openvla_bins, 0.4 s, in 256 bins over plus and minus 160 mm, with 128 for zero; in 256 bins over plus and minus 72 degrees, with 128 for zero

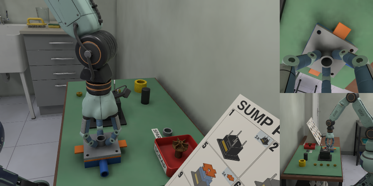R -108 126 560, -6 89 45, 25 45 -86, 25, tips 0 -20 147, 18 10 148, -18 10 148. Base. Camera 435, 6 -89 -45

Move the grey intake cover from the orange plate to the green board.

128 123 125 128 128 128 14 128 140 123 117 121 120 138 122 120 128 128 128
